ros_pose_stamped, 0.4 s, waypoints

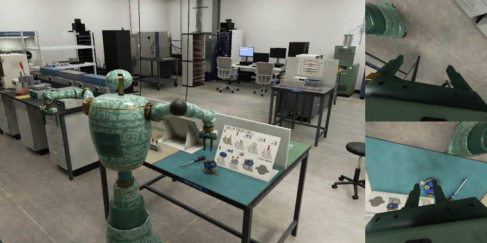R 73 -567 1124, 0 0 -100, -2 100 0, 32. L 30 598 1187, 0 0 -100, 0 100 0, 110. Base. Camera -1509 -915 1839, 90 29 -31, 31 -95 -1
right_pose: {position: {x: 0.0733, y: -0.5673, z: 1.1236}, orientation: {x: 0.009, y: -1.000, z: 0.001, w: 0.001}}
right_gripper: {position: 0.0318}
left_pose: {position: {x: 0.0299, y: 0.5980, z: 1.1871}, orientation: {x: 0.000, y: -1.000, z: 0.000, w: 0.000}}
left_gripper: {position: 0.1100}
base: {forward: 0.0000, left: 0.0000, turn_left: 0.000}

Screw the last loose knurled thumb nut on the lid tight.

finished: true
